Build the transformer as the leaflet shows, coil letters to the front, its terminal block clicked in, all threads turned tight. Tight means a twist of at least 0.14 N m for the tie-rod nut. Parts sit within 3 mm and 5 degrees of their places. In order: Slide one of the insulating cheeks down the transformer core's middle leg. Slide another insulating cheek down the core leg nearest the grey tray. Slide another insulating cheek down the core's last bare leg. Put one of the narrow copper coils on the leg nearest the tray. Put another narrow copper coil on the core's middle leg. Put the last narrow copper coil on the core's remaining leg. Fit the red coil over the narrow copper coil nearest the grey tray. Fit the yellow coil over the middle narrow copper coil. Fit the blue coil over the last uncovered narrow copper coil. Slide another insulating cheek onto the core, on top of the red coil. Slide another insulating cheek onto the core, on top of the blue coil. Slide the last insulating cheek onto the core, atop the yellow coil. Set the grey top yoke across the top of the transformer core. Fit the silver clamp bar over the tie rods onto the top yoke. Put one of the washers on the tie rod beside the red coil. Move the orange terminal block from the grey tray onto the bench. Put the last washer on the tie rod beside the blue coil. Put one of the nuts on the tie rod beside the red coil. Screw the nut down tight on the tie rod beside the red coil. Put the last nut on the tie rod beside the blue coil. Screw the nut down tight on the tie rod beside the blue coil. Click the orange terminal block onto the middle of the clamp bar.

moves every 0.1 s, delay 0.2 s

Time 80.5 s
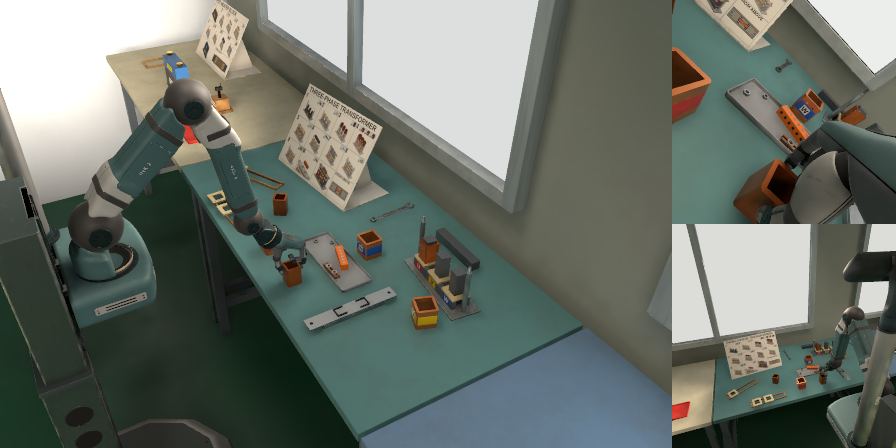C536 R464771574501600498588500548024t515519624i515574625m506543571e417634546

hold
R499500501496494498500
R498500501493487495500
R498500501492486494500
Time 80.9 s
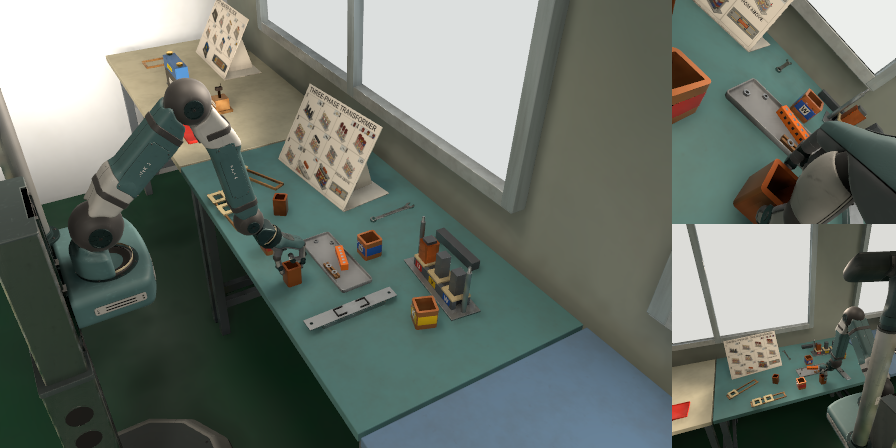C536 R464771574501600498587500549024t515519624i515574626m506543569e417634546

R499500502493488495500
R499500501496492497500
hold
R500500500
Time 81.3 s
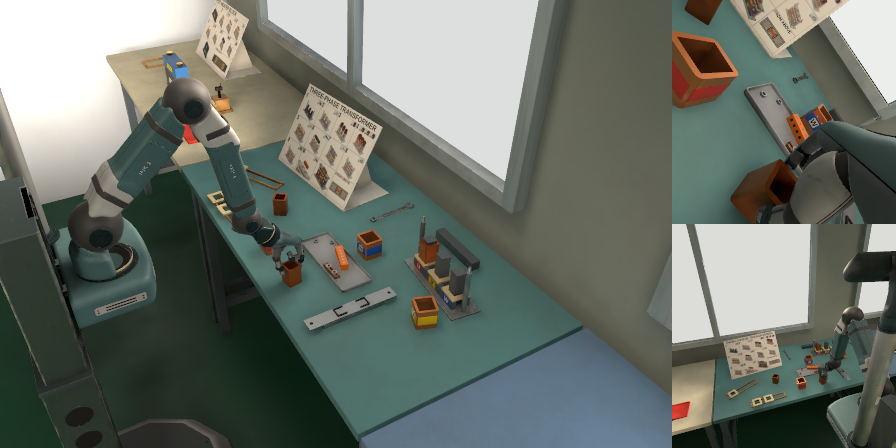C536 R463771574510599488576500564024t516519624i515573626m506543569e416634547

hold
Rt499506499i501494499
Rt500512498i502488498m500500499
R500500500500500500500t500519496i502481495m500501498
Rt501520496i502480495m500500497
Rt501521496i502480495m500500497
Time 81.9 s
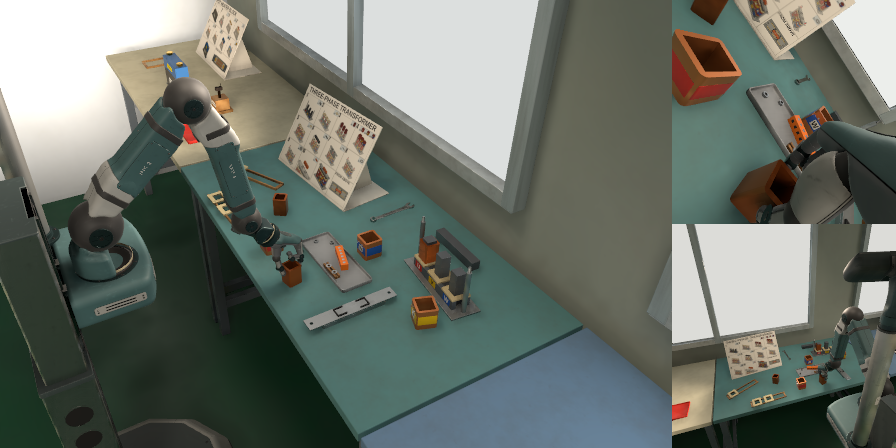C536 R463771574511599487576500565024t515519624i515573625m506543569e416634547

Rm500500497
hold
R500498500t501520495m500501498
R500490500
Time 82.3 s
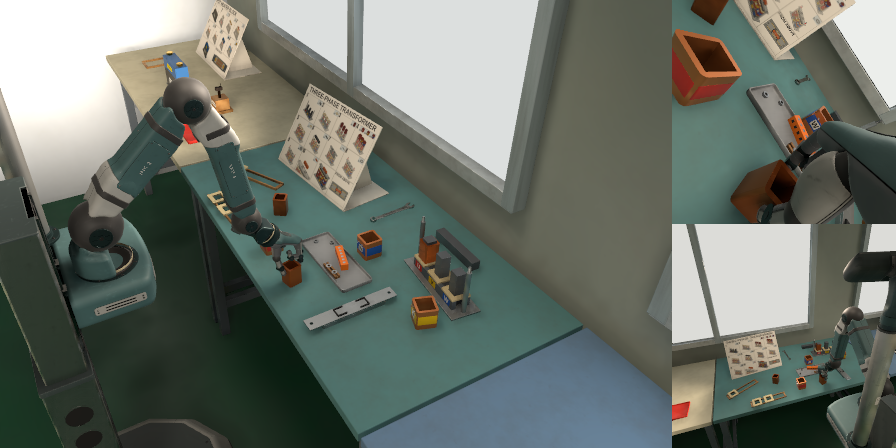C536 R463771574511599487576500565023t515520624i515572625m506544564e416634547

R500481500
R500475500
R500476500
R500485500
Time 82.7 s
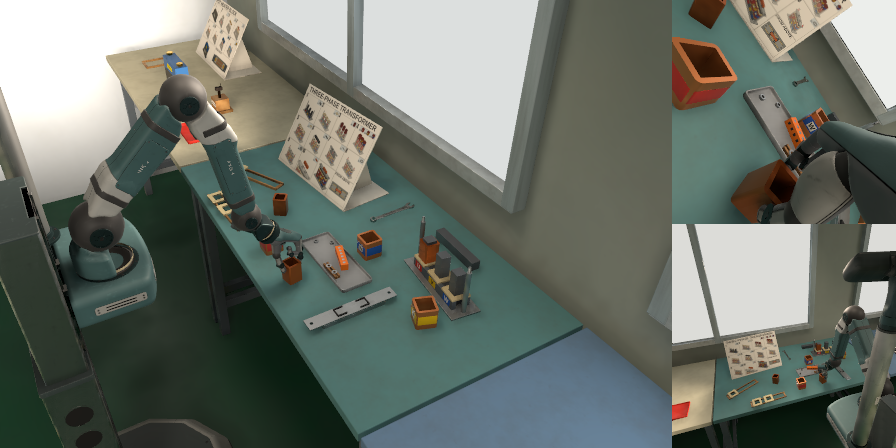C536 R463766574511599488576500565023t515520624i515572625m506545563e412629545

hold
hold
hold
B501500500
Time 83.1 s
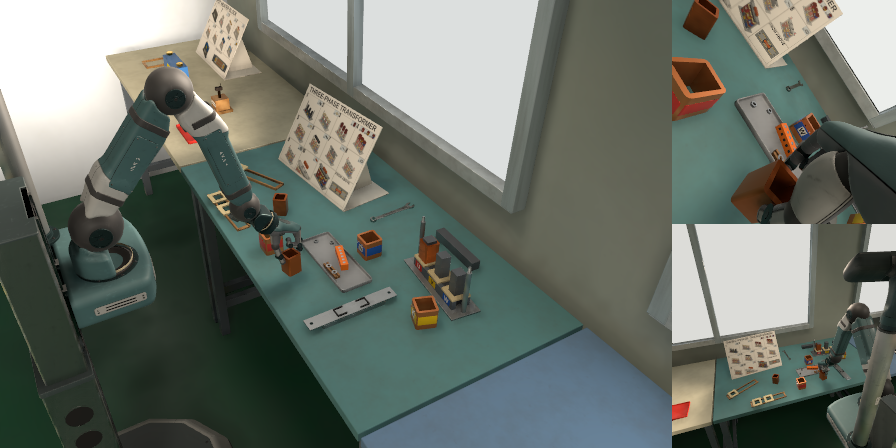C536 R463761574511599488576500565023t515520624i515572625m506545563e409627543

B510500500
B524500500
B535500500
B537500500
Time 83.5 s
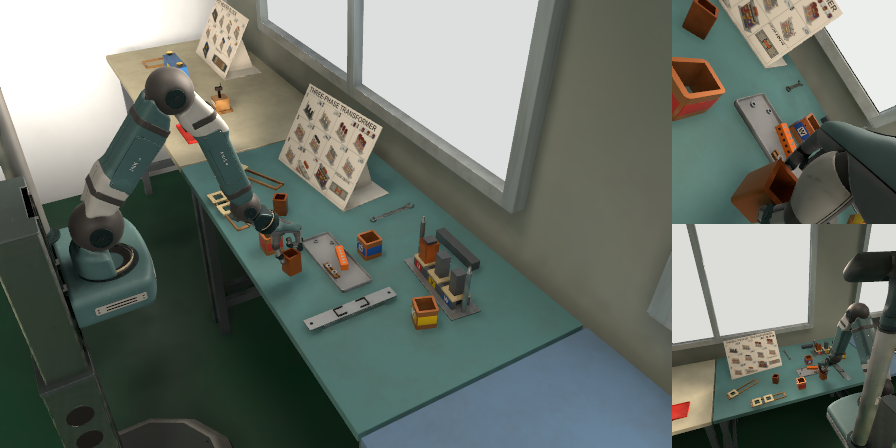C536 R464761574511599488576500565023t515520624i515572625m506545563e410627544

B527500499
B512500499
hold
hold
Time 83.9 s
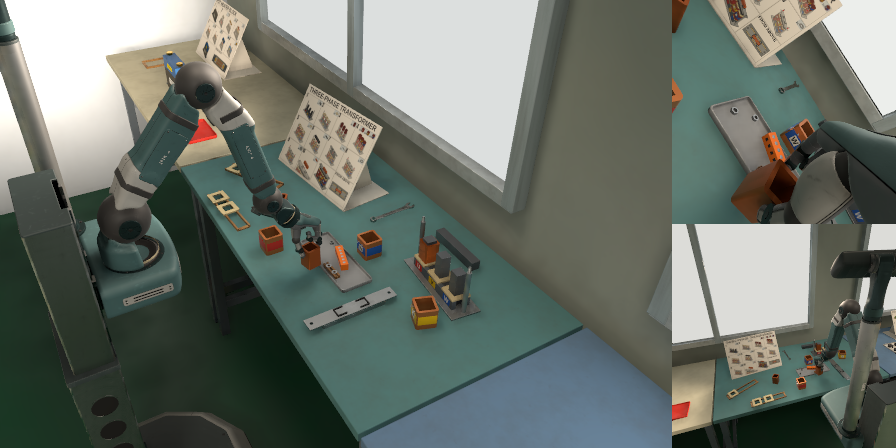C536 R477762582511599487576500565023t515520624i515572625m506545563e423627551

hold
hold
hold
hold
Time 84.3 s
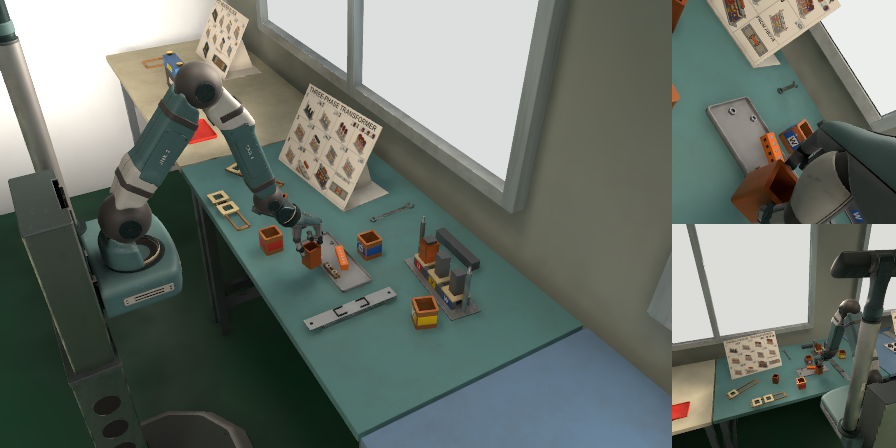C536 R477761582511599487576500565023t515520624i515572625m506545563e423627551

hold
R502497500
R513487498500502500500
R526477496500504500500
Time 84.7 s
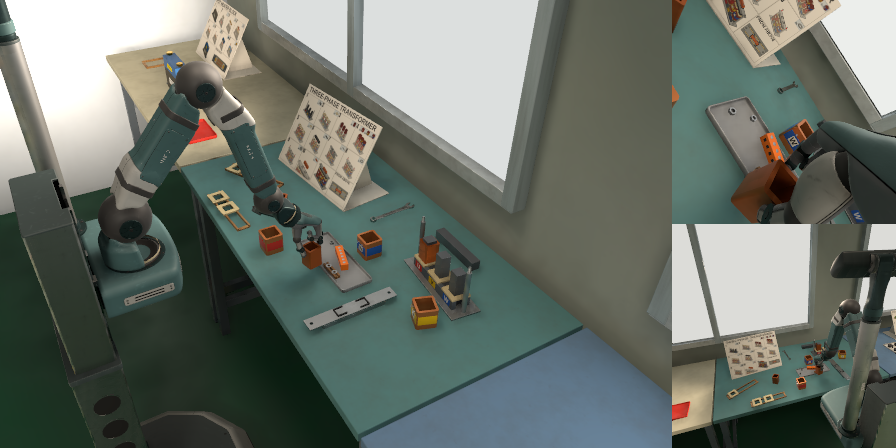C536 R477761582511599487576500565023t515520624i515572625m506545563e423627551

R544476493500506500500
R559480491501508500500
R566483490501509500500
R567483489501508500500
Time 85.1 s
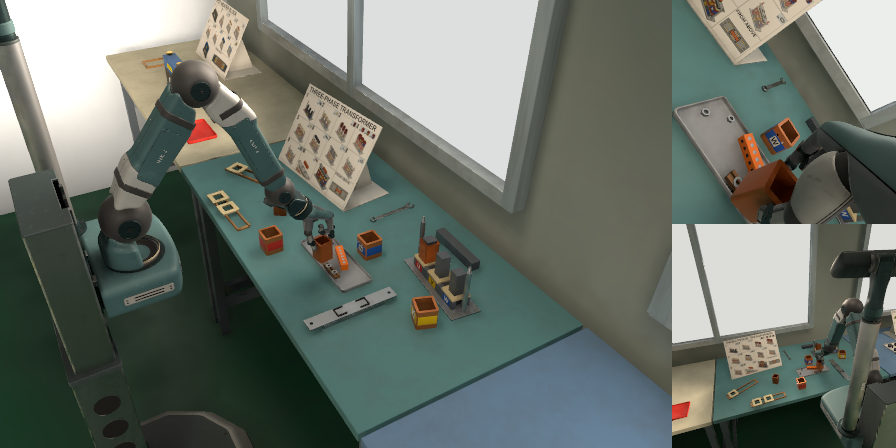C536 R491753580510599487580500560023t515520624i515572625m506545563e424626547

R566483489500507500500
R566483489500507500500
R567483489501506500500
R567484489501506499500
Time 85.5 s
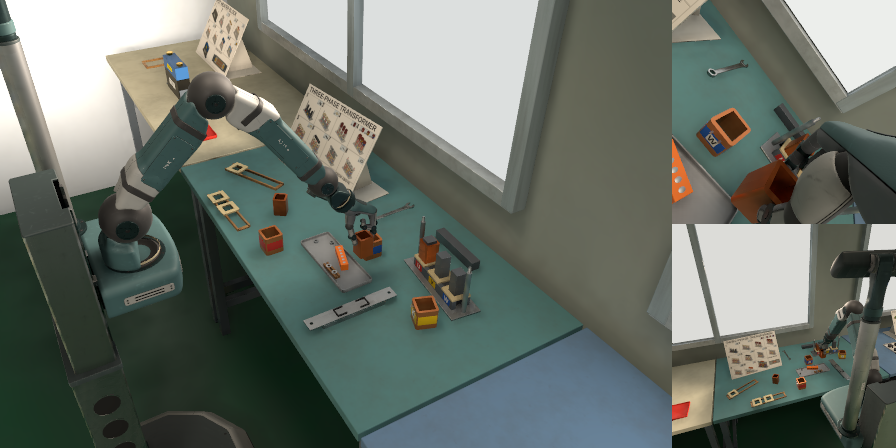C536 R520746576507599487587501550023t515520624i515572625m506545563e434634545

R564484489501505499500
R560485490501504499500
R553489492501504499500
R544494493
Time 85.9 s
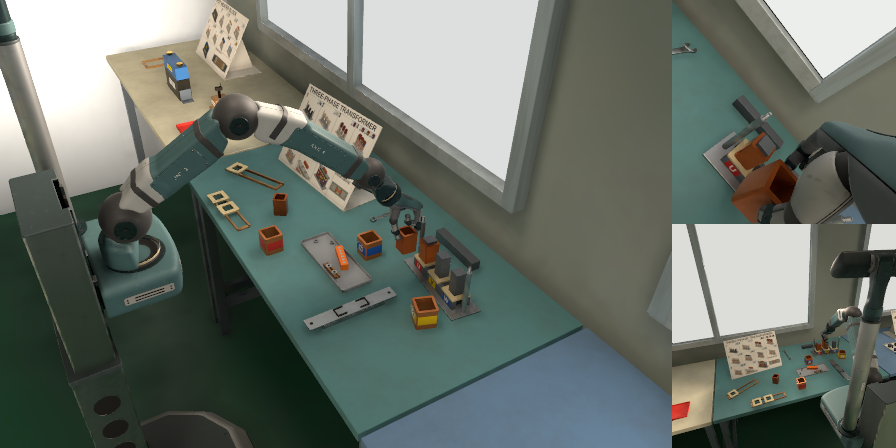C536 R548740572505599487591501542023t515520624i515572625m506545563e447648544

R533500495500502499500
R522504497
R511504498
hold
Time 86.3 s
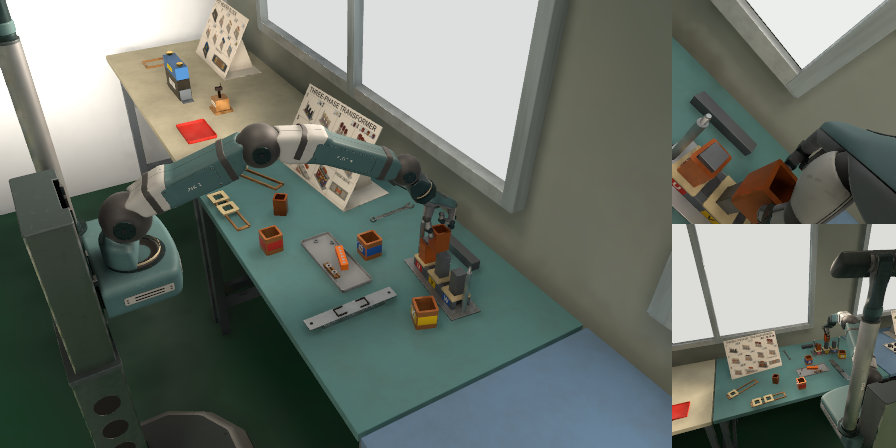C536 R564738569504599487592501539023t515520624i515572625m506545563e454661543

hold
R499499500500500499500
R500499500
hold
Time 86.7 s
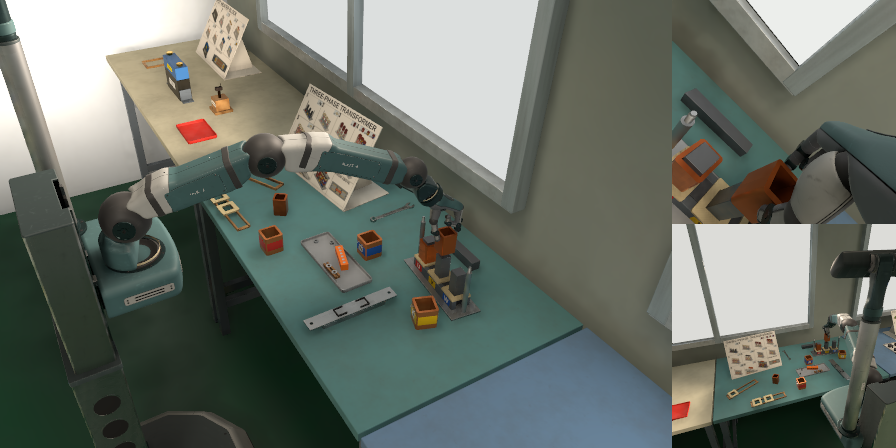C536 R567739569505599487592500538023t515520624i515572625m506545563e455665543

hold
R500501500
R500503501
R500504501
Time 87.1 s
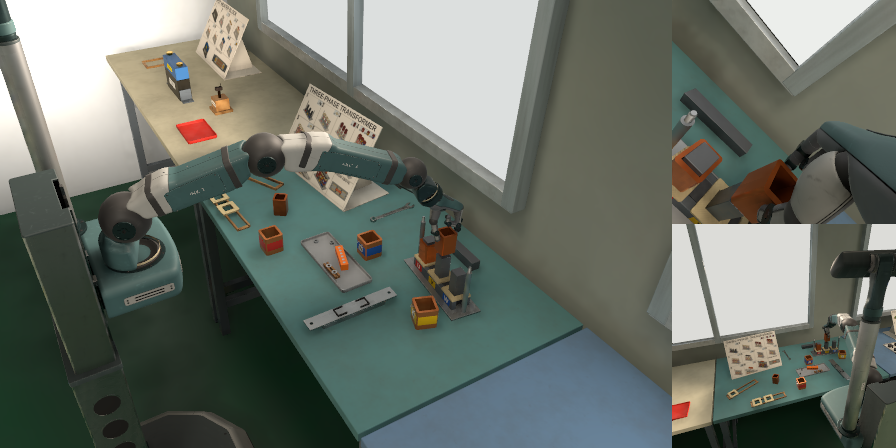C536 R567739569505599487592500538023t515520624i515572625m506545563e455665543

R499504500
R499504500499499500500
R499504500
R500505501
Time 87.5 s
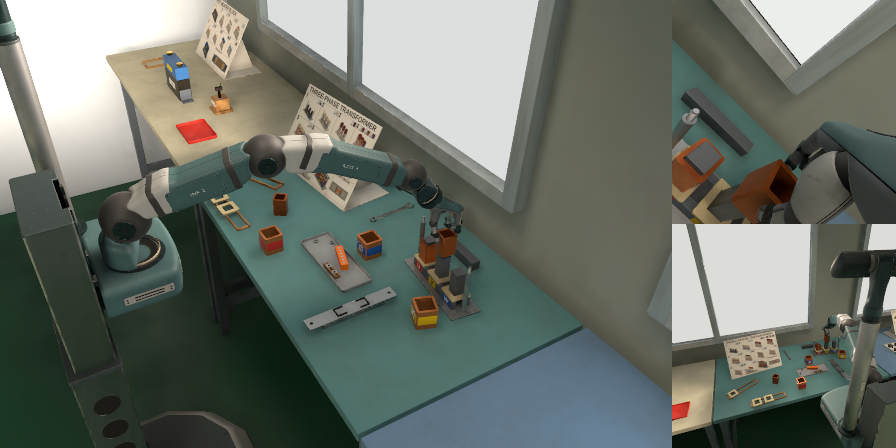C536 R567741569506599487592500538023t515520624i515572625m506545563e456666543

R500505500
R500504500
R499503500
R499504500
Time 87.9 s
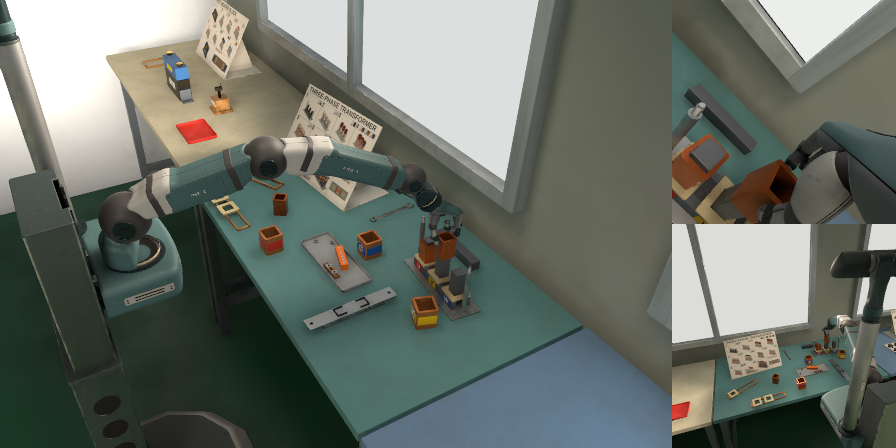C536 R567744569505599487592500539023t515520624i515572625m506545563e456667543

R500504500
hold
hold
hold
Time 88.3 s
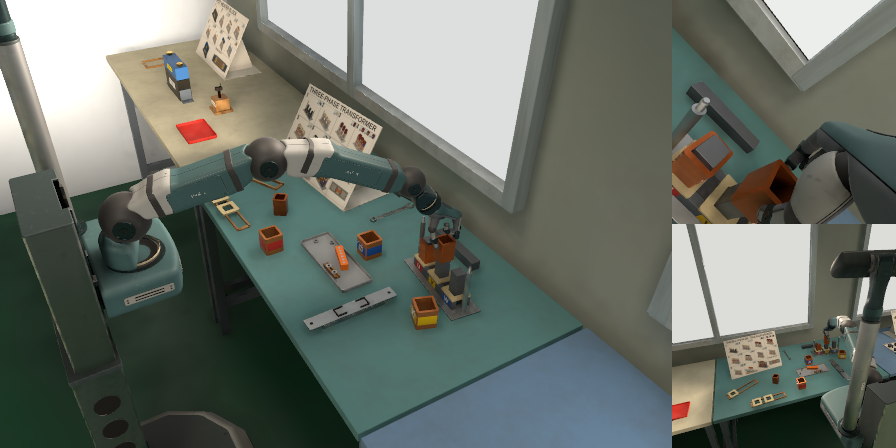C536 R567746569506599487592500539023t515520624i515572625m506545563e456668544

R499509500
R499519500
R499525500
R500523500
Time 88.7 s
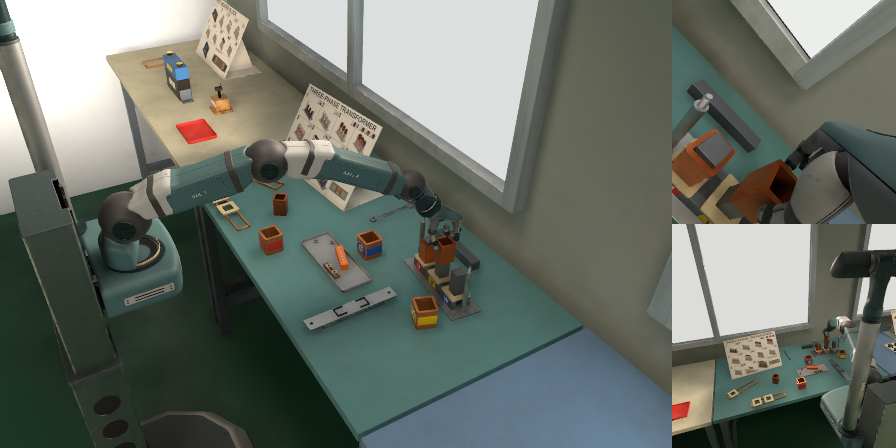C536 R567749569505599487592500539023t515520624i515572625m506545563e457669544

R499521500
R500516500
R500509500
hold
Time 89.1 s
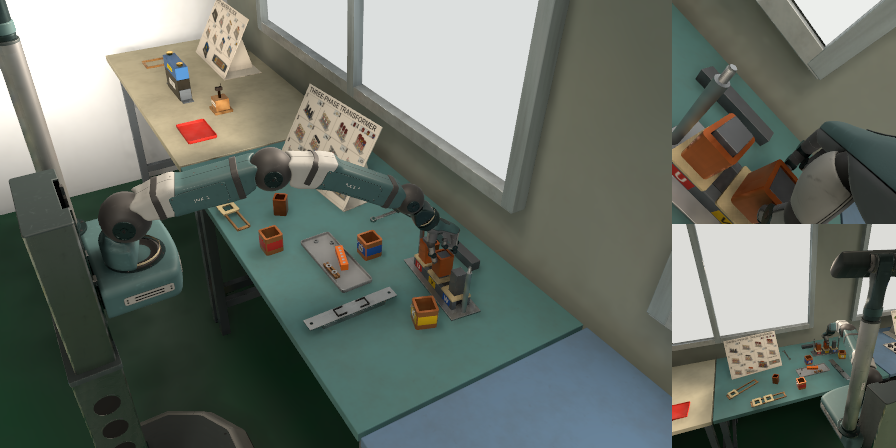C536 R567760569505599487592500539023t515520624i515572625m506545563e458676544

R499499500
hold
R500500500t500515497i502485497
Rt500505499i501495499
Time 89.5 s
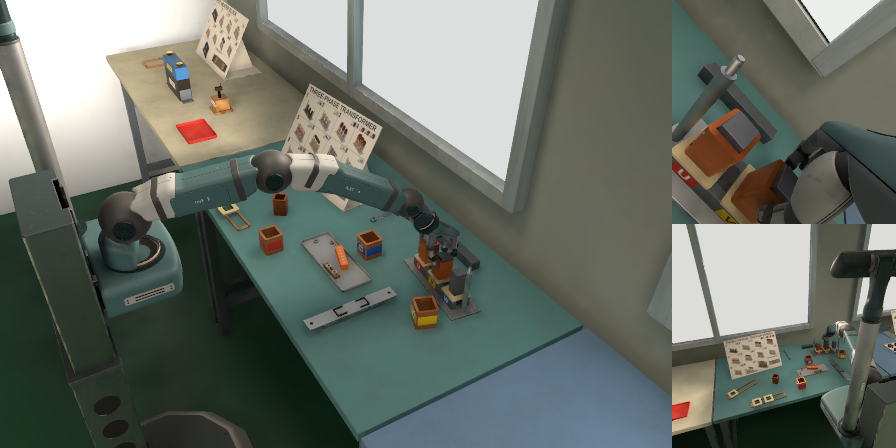C536 R567761569506599487592500539023t515520624i515572625m506545563e459676544

Rt500499500i500501500
Rt500497500i500503500
Rt500495500i500505500
Rt500493500i500507500m500499505
Rt500495500i500505500m500498507
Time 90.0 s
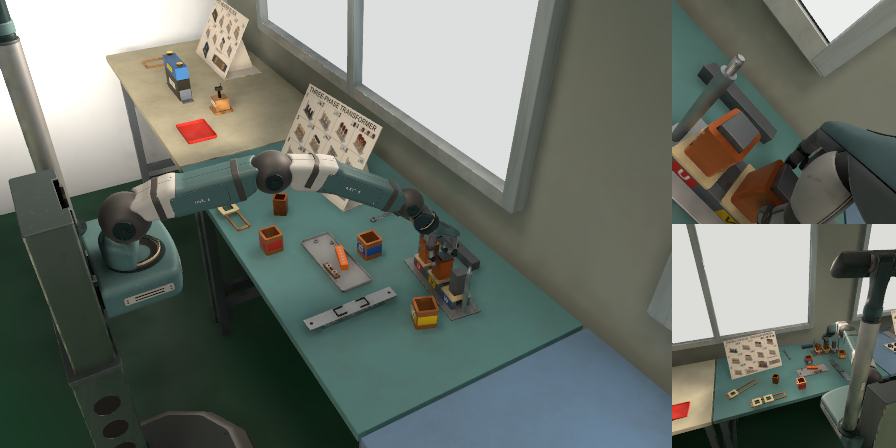C536 R567761569506599487592500539026t515518624i515575625m506545563e459676544

Rt500498500i500502500m500498508
Rm500500506
Rm500501504
hold
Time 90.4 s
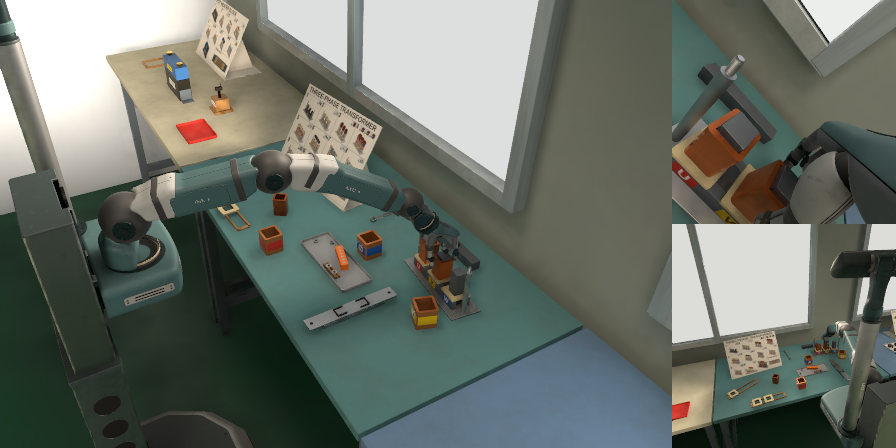C536 R567761569506599487592500539034t514513624i515581625m506543570e459676544

hold
R497484502m500500501
R491468506500499500500t500498500i500502500
R479462515500496500500
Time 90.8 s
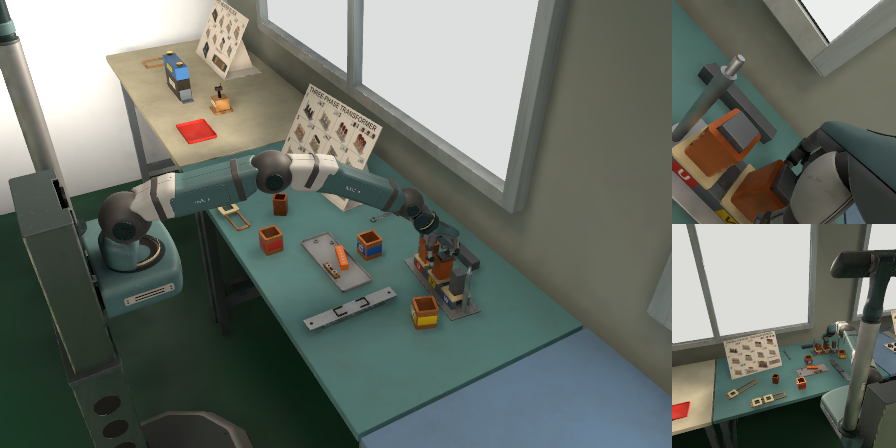C536 R567761569506599487592500539034t515513624i515581625m506544573e459676544

R467466524499494500500
R459470531499492499500t501499500
R453474535498490499500
R449484538498489500500
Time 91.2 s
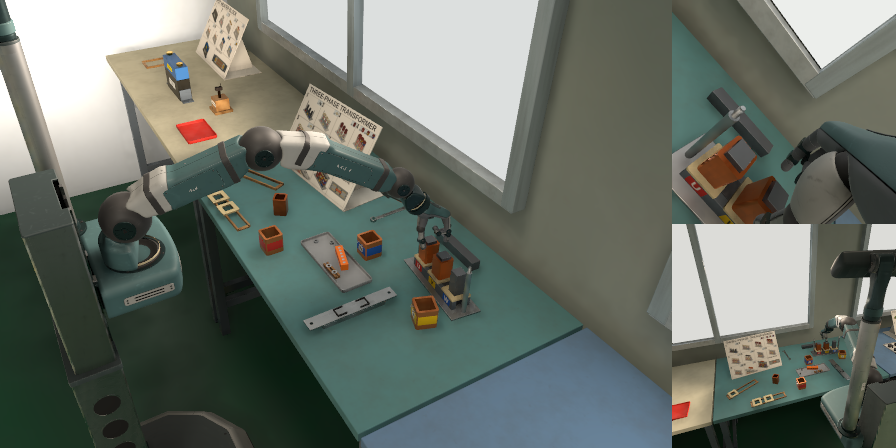C536 R557745577508599486589499545036t514511624i515582625m506544574e449654547

R448496540498488500500
R448505541498488499500
R447510541498487499500
R447512541498487499500
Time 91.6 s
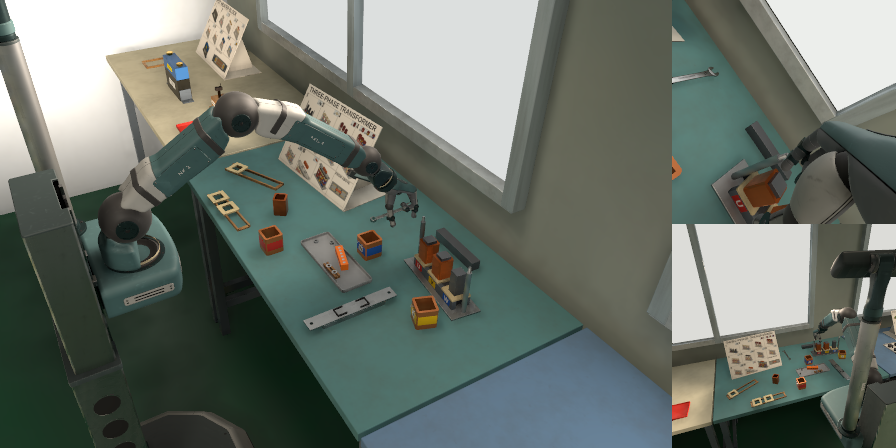C536 R538740590512598485582499558037t515511624i515582625m506544574e440642551

R447512541498487499500
R447512541498486499500
R447511540498486499500
R446511540499486499500
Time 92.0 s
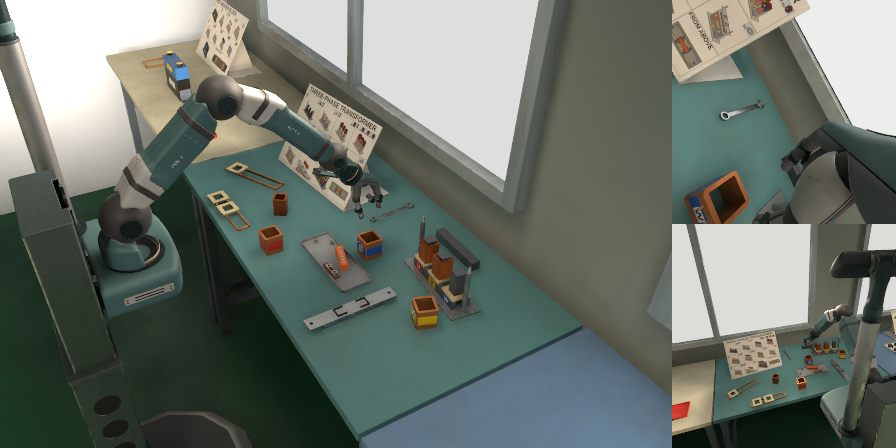C536 R513745609518597485567499574037t515511624i515582625m506544574e429635559

R446512541499486499500
R447512541499485498500
R447512540499485498500
R446511540499485498500
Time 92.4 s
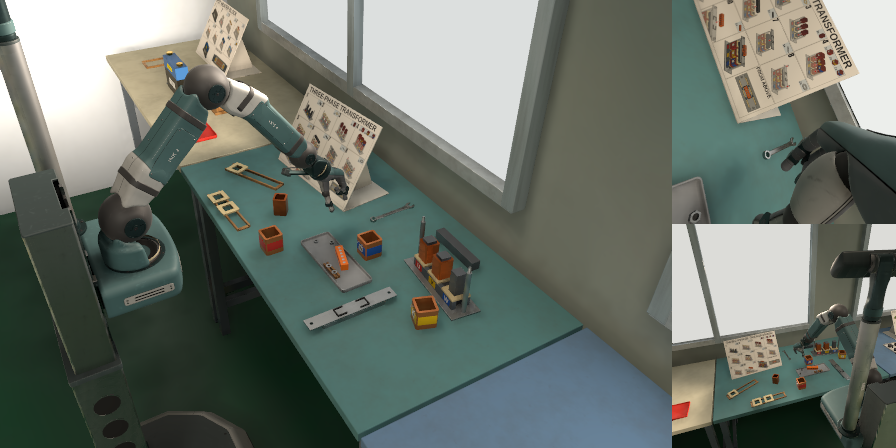C536 R493749624522597487552499586037t515511624i515582625m506544574e423634565

R446512540499485498500
R448511539499485498500
R450511537499486499500
R456511532500489500500
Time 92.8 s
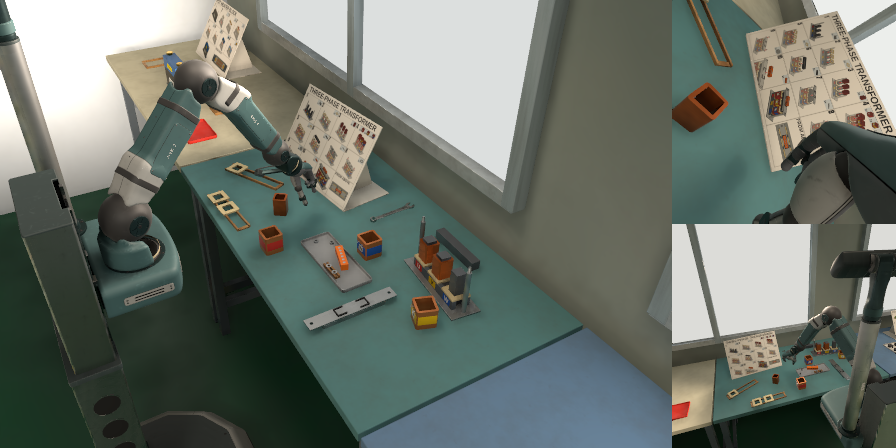C536 R471754640529595491531499595037t515511624i515582625m506544574e416635573

R462511527500491500500
R471512521501493500500
R479512515501496500500
R489508508
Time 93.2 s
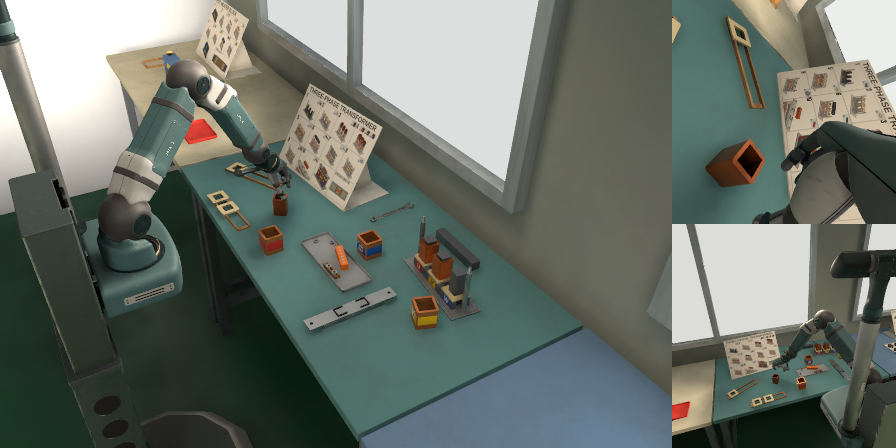C536 R452760655531595496512500599037t515511624i515582625m506544574e409639583

R496502503500499500500
hold
R499500500
hold
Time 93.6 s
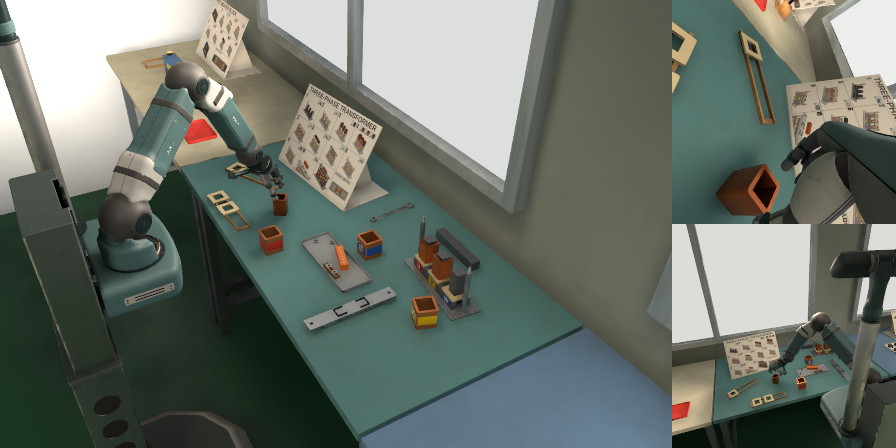C536 R448762658531595497509500600037t515511624i515582625m506544574e408640584

hold
R502510502500501501500
R505519505500502501500
R504521504
R501517501
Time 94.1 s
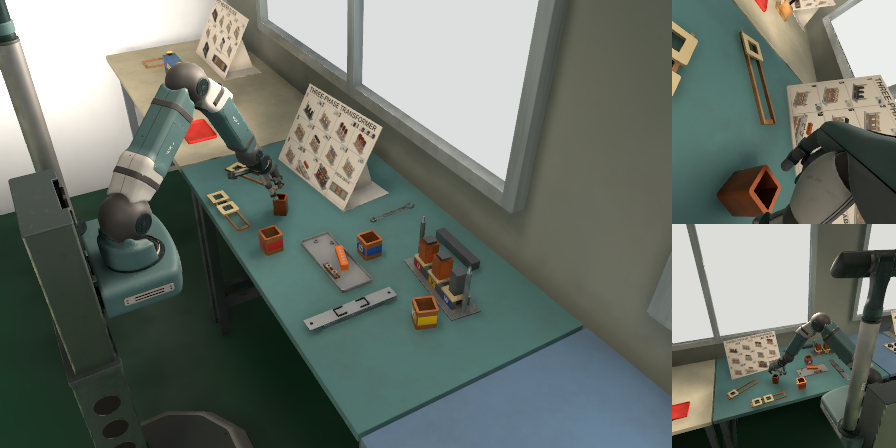C536 R448764658531595497510500600037t515511624i515582625m506544574e408641585

R500509500
hold
hold
Rt500506500i500494500
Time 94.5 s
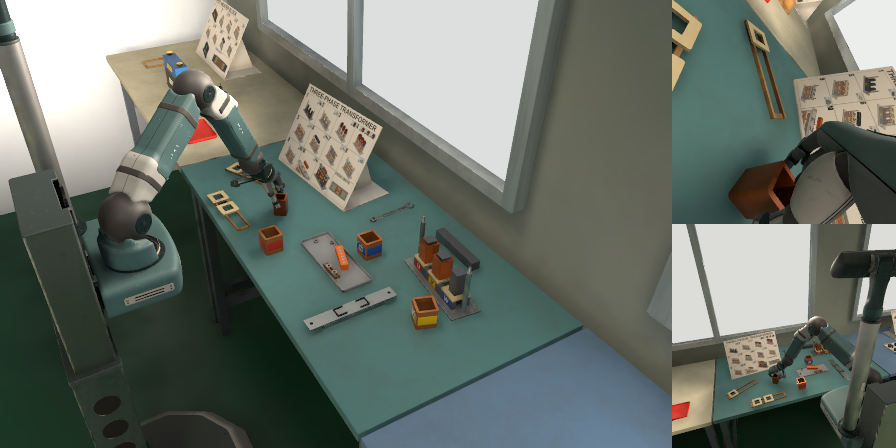C536 R449771659530595497511500599037t515511624i515582625m506544574e410647589

Rt500512500i500488500
Rt500512500i501488500
Rt500502500i501498500
Rt500502499i501497499m500500498
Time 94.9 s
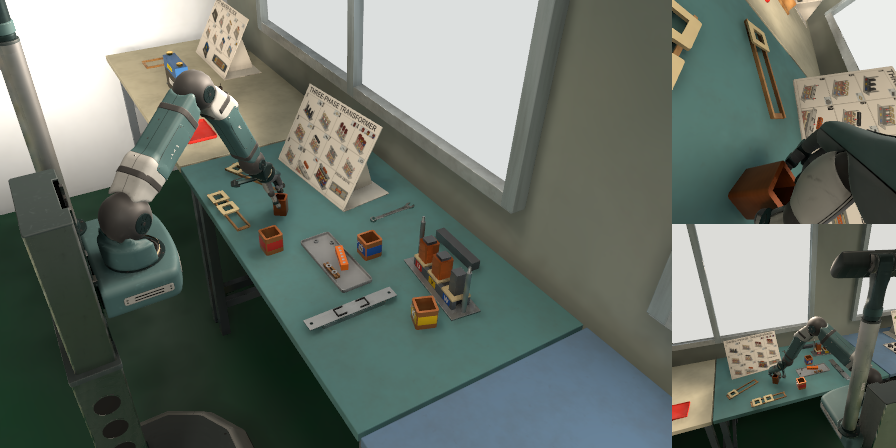C536 R449771659530595497511500599026t515518625i515575626m506544574e410647589

Rt500504499i500495499m500500497
Rm500500497
Rm500500497
Rm500500497
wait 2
R501500499501508507500
R502499500502515512500
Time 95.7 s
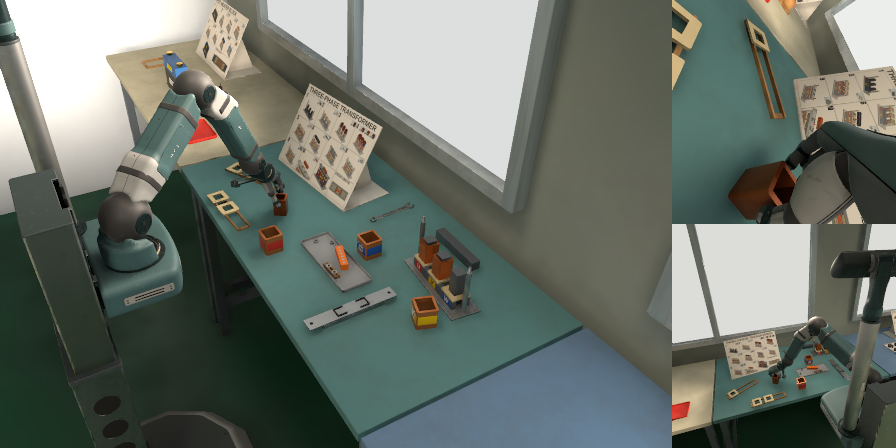C536 R449771659530595497511500599024t515519624i515573625m506544569e410647589

R502499500502511509500
hold
hold
R500500500500500500500t502506499i501494499
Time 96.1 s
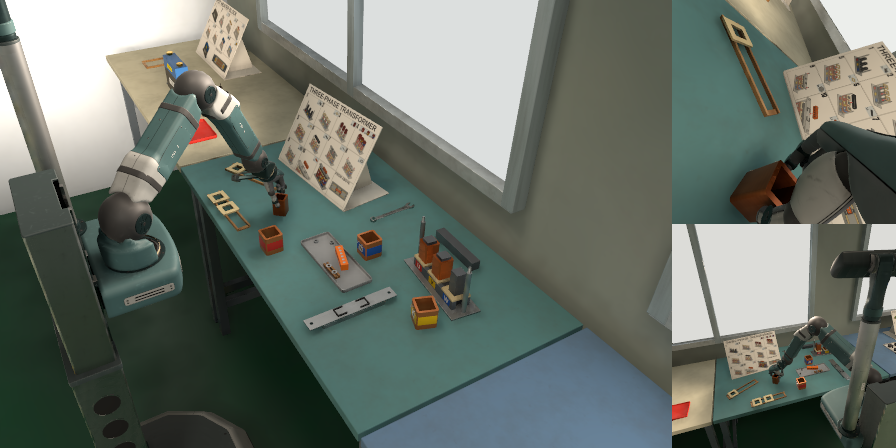C536 R449771659519598495525500597024t515519624i515573625m506544569e411647588

Rt502512498i502488498m500500499
Rt502519496i502482496m500500498
Rt502520495i502481495m500500497
Rt502521495i502481495m500500497
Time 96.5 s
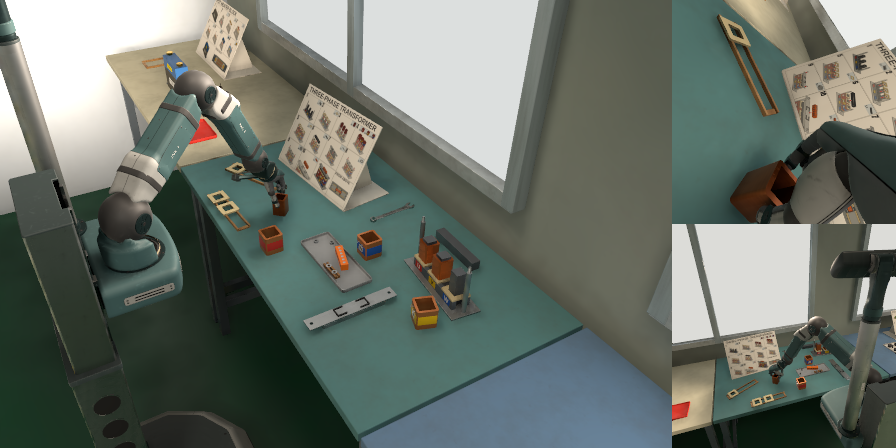C536 R449771659518598495525500597023t515519624i515573625m506544568e411647588

Rm500500497
R502498498t502520496m500501498
R510488491500502500500m500501498
R521478482500505500500
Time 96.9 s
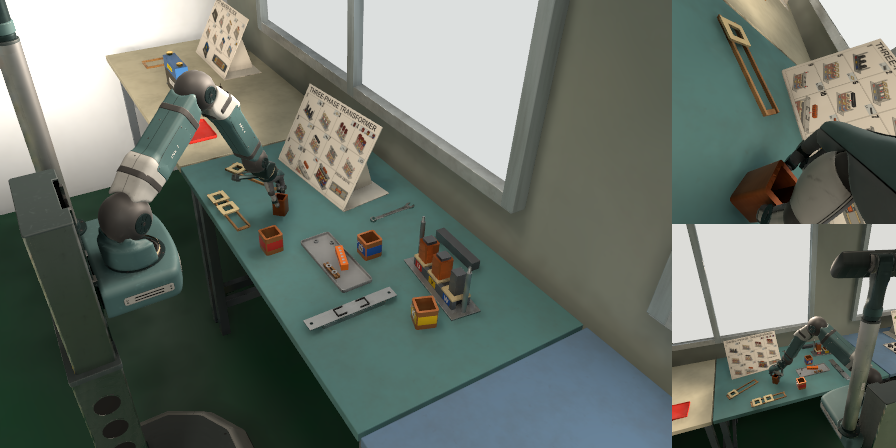C536 R449771659518598495525500597023t516520624i515572625m506544565e411647588

R535475470500509500500
R545479461500511500500
R551483457500512500500
R552485455500513500500
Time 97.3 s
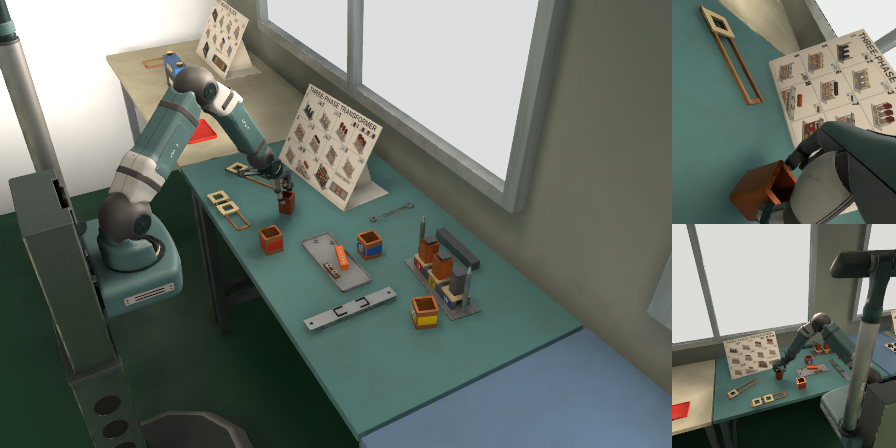C536 R457765652518598494532500595023t516520624i515572625m506545563e413641582

R554484454500513500500
R554485454499513500500
R554485455499512499500
R554485454500512499500
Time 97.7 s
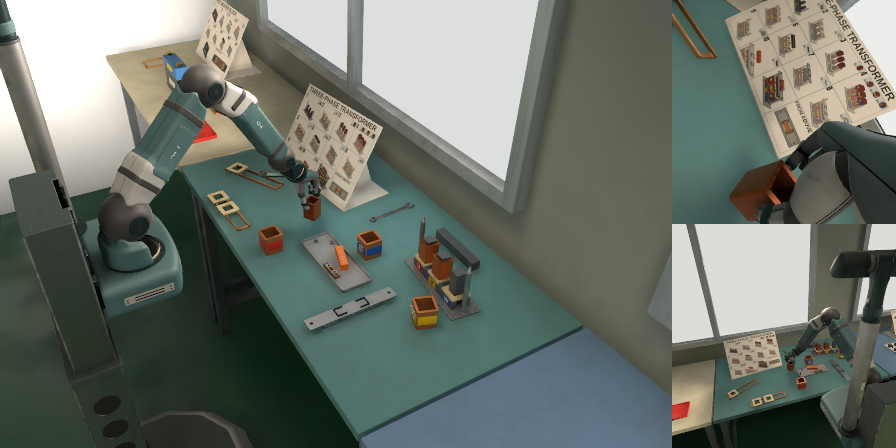C536 R479758634516598491550500587023t516520624i515572625m506545563e421637572

R553485453500512499500
R553485453500512500500
R554486453499512500500
R554486453499511499500t500520495
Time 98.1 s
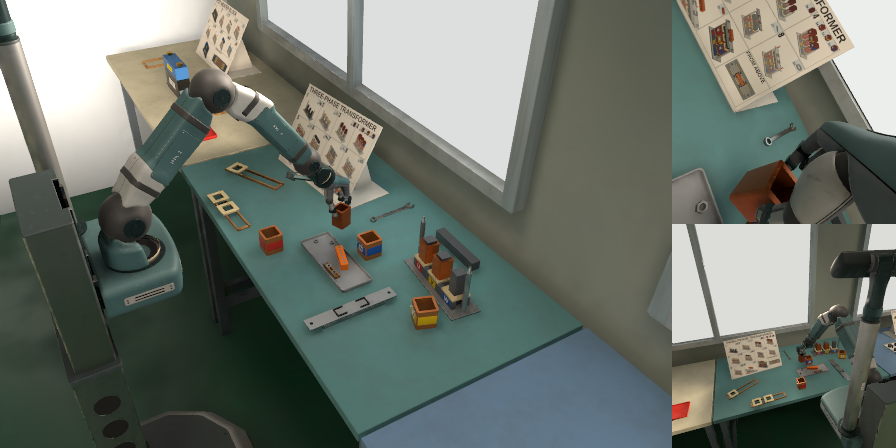C536 R501752615515598488565500576023t516520624i515572625m506545563e428636562

R553487453500511499500
R552486454500511499500
R553486454500510499500
R553486454500510499500
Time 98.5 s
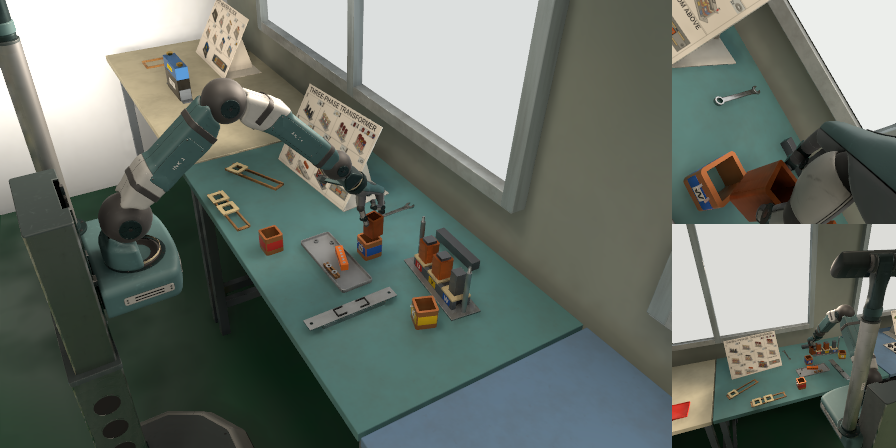C536 R526746593512598484578500562023t516520624i515572625m506545563e437640551

R552487453499509499500
R551488454499508499500
R550490456500508499500
R547492458500508499500
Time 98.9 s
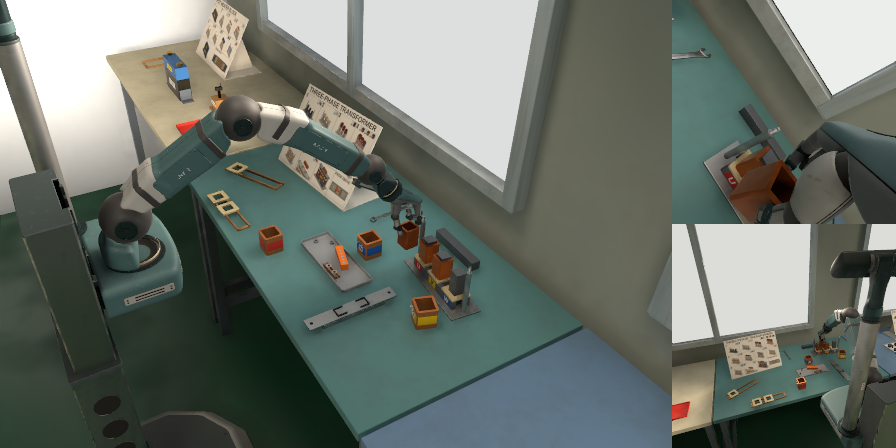C536 R549740574510598482586500550023t516520624i515572625m506545563e447648544

R541496463500506499500
R534501470500505499500
R525506478500503499500
R516508485500502499500
